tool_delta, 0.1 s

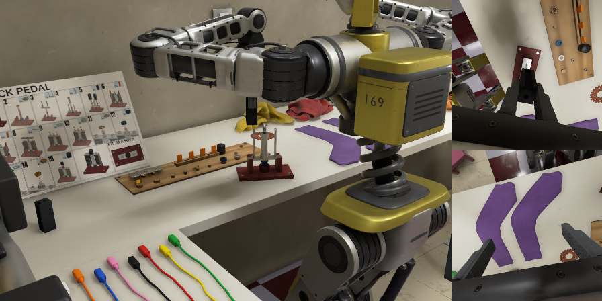R 383 295 1378, 0 100 0, -82 0 -57, 110. L 59 316 1185, 0 100 -1, -5 1 100, 24. Base. Camera 1347, -1 36 93, 100 3 0

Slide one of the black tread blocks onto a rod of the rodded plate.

R500500500 L499501515500501500491 B500500500
